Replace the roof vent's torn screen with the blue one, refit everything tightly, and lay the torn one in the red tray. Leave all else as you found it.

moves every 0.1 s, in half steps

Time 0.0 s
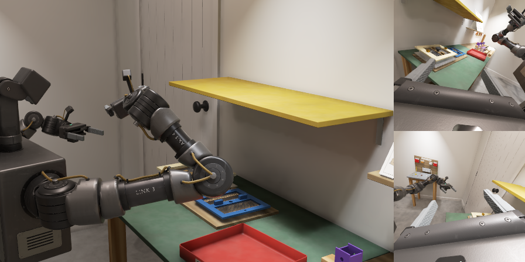C514 R444566620466507594583456534110e509600534 L397622720588507453453496412110e298646710

hold
R500498500 L500498500
R500492500e500494500 L500492500e500494500
R500486500e500486500 L500486500e500484500
R499476498e500476500 L500476500e500476500
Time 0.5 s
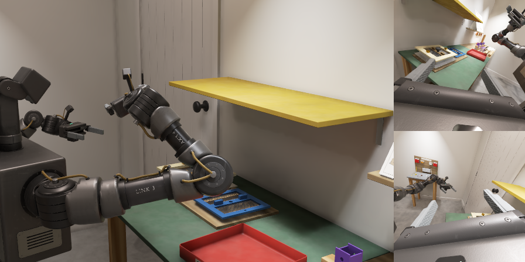C514 R444565621466507594583456534110e509599534 L397620720588507453453496412110e298645710

R499470498e500468500 L499470498e500468500
R500462500e500462500 L499462498e500462500
R500454500e500454500 L500454500e500454500
R500448500e500450500 L500448500e501450502
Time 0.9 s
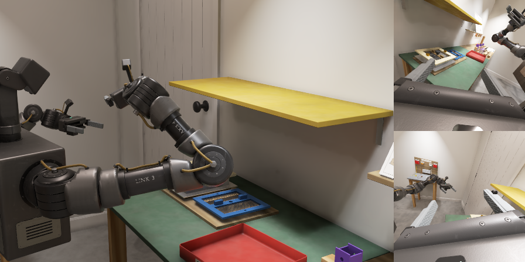C514 R444558620466507594583456534110e509592534 L397613720588507453453496412110e298638710

R499442498e498444501 L500442500e501446502
R500442500e498444501 L500442500e501446502
R500444500e500446500 L500444500e501448502
R500450500e500452500 L500450500e500452500
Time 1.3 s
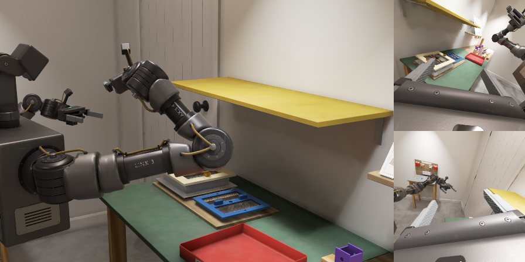C514 R444547620466507594583456534110e509581534 L397602720588507453453496412110e298628711

R502452499e500452500 L500452500e500454500
R499458498e500456500 L501458497e499456498
R500452500e500452500 L502452499e500452500
R500452500e500452500 L500452500e500452500
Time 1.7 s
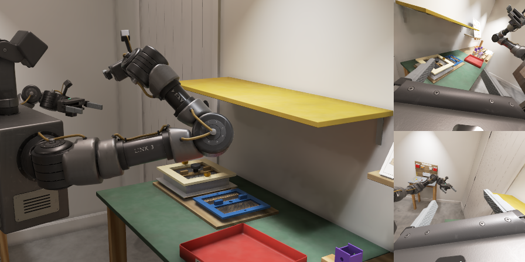C514 R444538620466507594583456534110e509572534 L397594720588507453453496412110e298619711

R500452500e500454500 L500452500e500452500
R500454500e500454500 L499454498e500454500
R500454500e500454500 L500454500e500454500
R499454498e500454500 L500454500e500454500
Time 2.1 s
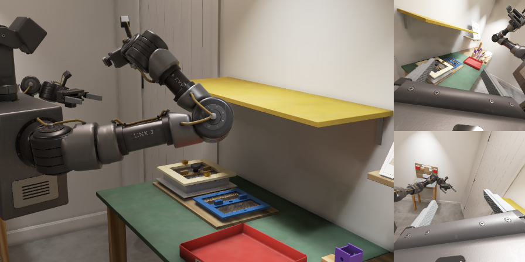C514 R444530621466507594583456534110e509563534 L397586720588507453453496412110e298610711

R499452498e500454500 L500452500e500452500
R500452500e500452500 L500452500e500452500
R502454499e500454500 L500452500e500452500
R502452499e500452500 L500450500e500452500
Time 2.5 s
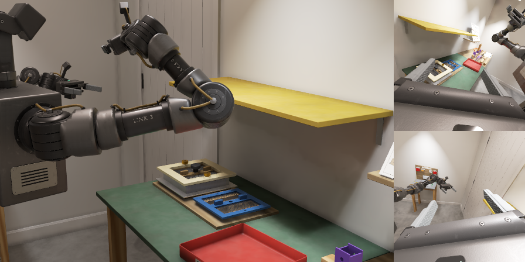C514 R444521620466507594583456534110e509554534 L397577720588507453453496412110e298601711

R500452500e500452500 L500452500e500452500
R500452500e500452500 L499454498e500454500
R499452498e500452500 L499454498e500454500
R500450500e500450500 L500450500e500452500
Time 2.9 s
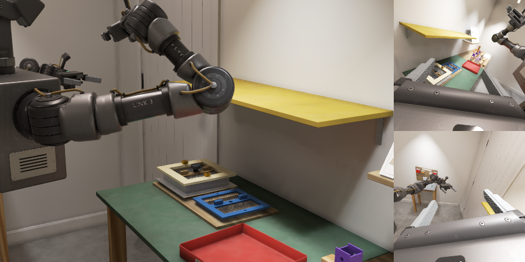C514 R444511620466507594583456534110e509545534 L397566720588507453453496412110e298592711

R500452500e500452500 L500450500e500450500
R500452500e500452500 L500452500e500452500
R499452498e500454500 L500452500e500452500
R499452498e500452500 L500452500e500454500
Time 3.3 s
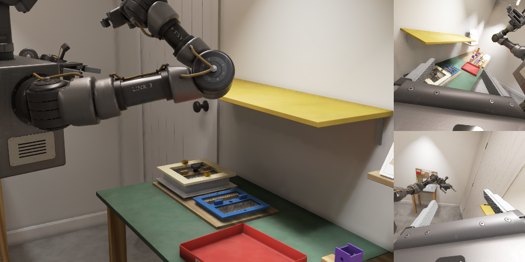C514 R444501620466507594583456534110e509536534 L397557720588507453453496412110e298583711

R500452500e500454500 L500452500e500452500
R500454500e500454500 L500454500e500454500
R500456500e502456499 L502456499e500456500
R500456500e500456500 L500454500e500456500
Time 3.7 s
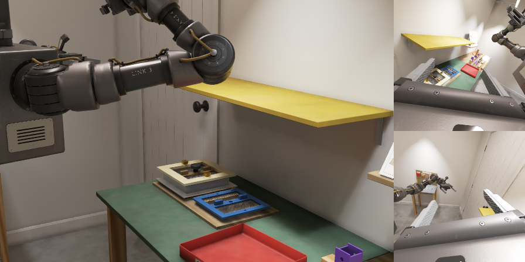C514 R444494620466507594583456534110e509527534 L397549720588507453453496412110e298574711

R502458499e500458500 L499458498e500458500
R502456499e500456500 L499456498e500456500
R500454500e500454500 L500454500e500454500
R499452498e500452500 L500452500e500452500
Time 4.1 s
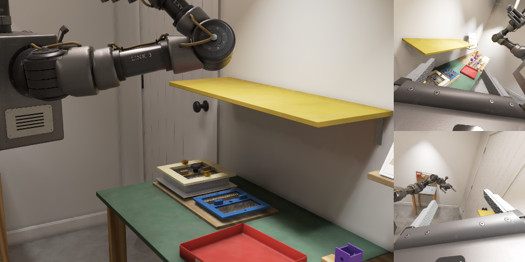C514 R444484620466507594583456534110e509519534 L397540720588507453453496412110e298565711

R499456498e502456499 L500456500e499454498
R499462498e501460497 L500462500e498456497
R500468500e501466497 L500468500e498462497
R500476500e502474499 L500476500e499474498
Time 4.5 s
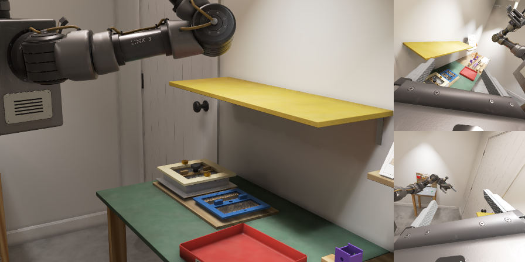C514 R444477620466507594583456534110e509511534 L397532720588507453453496412110e298557710

R500484500 L502484499e500484500
L500492500e500492500
hold
hold
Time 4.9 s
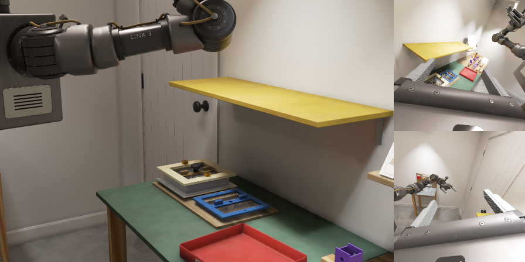C514 R444475620466507594583456534110e509509534 L397530720588507453453496412110e297555710

R500498500
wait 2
R503500501
R513508509498502504500
R531526523495508510500
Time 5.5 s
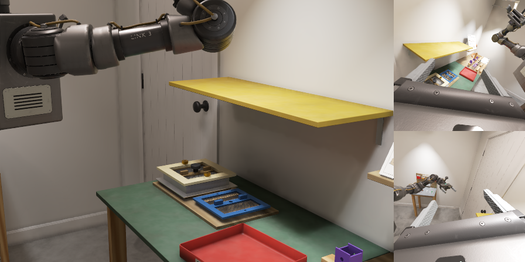C514 R444475621466507594584457534110e509509534 L397530720588507453453496412110e298555710

R556550543489516519500
R578582559483522525500
R599614570479528530500
R614656574472536534500
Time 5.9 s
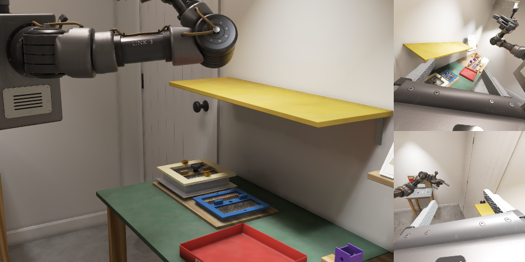C514 R455486629475511596591470527110e510520535 L397530720588507453453496412110e297555710

R622696569466542536500
R620736554459544533500
R609768533456546531500
R591792506449546528500
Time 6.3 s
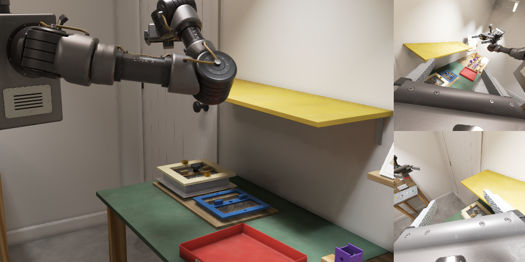C514 R480530642498533594600498502110e509542535 L397530721588507453453496412110e297555710

R569806477446544523500
R543796449446538516500
R518778427447534510500
R499746413450528508500
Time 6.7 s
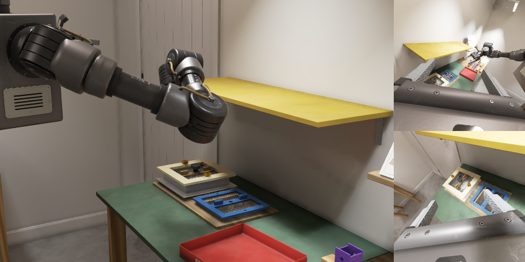C514 R490587635515564575597507475110e502563529 L397530720588507453453496412110e297555710

R485708410456520505500
R482664416463514502500
R482616435474510500500
R488570458484506501500
